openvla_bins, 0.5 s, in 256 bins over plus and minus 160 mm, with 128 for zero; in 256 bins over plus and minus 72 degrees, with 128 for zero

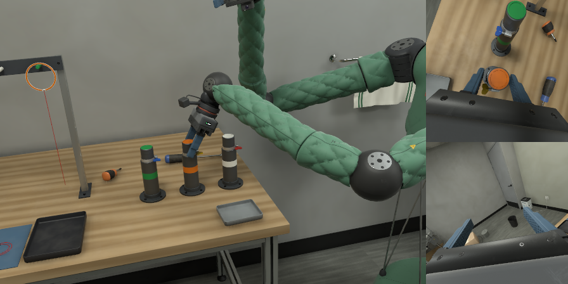R 66 -369 1019, -23 44 -87, -94 14 32, 110. L -74 23 1215, -42 88 21, -28 -34 90, 55. Camera 609, -6 -93 -37

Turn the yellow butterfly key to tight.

128 128 128 128 128 128 255 136 110 124 132 132 136 127
